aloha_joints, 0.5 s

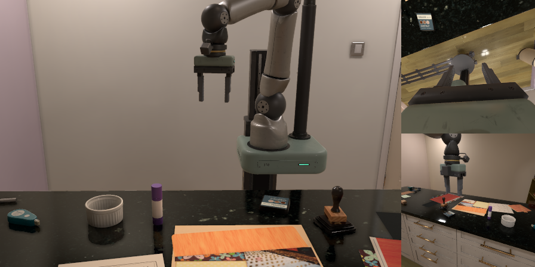R joints -50 9 -93 106 11 73 147, 367 -230 258, 3 0 -100, -23 -97 -1, 65. Torso joints 516. Camera 1498 -285 476, -96 1 -28, 1 100 0
[-0.865, 0.162, -1.616, 1.857, 0.189, 1.275, 2.569, 0.59, 0.516]

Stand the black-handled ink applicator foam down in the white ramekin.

[-1.017, 0.200, -1.550, 1.917, 0.323, 1.091, 2.614, 0.59, 0.515]
